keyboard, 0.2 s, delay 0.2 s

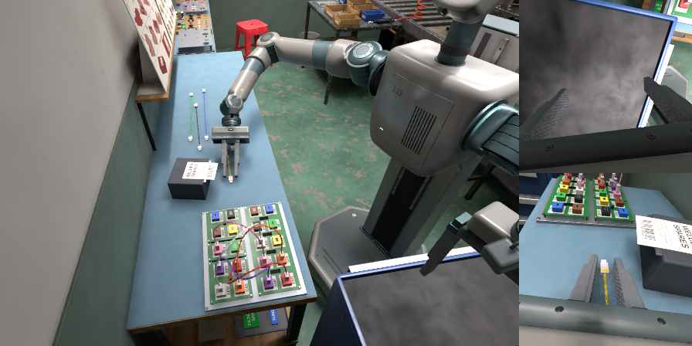R -104 685 701, 1 48 -88, -100 0 -1, 27. L 308 446 171, 0 100 0, -47 0 88, 128. Base. Camera 1509, -1 70 72, 100 1 0

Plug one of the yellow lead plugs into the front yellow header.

-
